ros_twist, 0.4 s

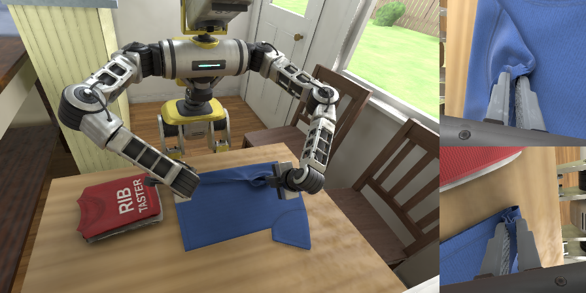R 323 -162 809, -68 0 -73, -73 -1 68, 10. L 401 151 811, -67 0 -74, 74 0 -67, 9. Base. Camera 833 -240 1395, -71 31 -64, 33 94 9

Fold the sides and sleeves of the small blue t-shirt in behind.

right_twist: {linear: {x: 0.011, y: -0.001, z: 0.004}, angular: {x: 0.00, y: 0.00, z: 0.00}}
right_gripper: {position: 0.018}
left_twist: {linear: {x: 0.008, y: 0.000, z: 0.003}, angular: {x: 0.00, y: 0.00, z: 0.00}}
left_gripper: {position: 0.018}
cmd_vel: {linear: {x: 0.000, y: 0.000}, angular: {z: 0.000}}
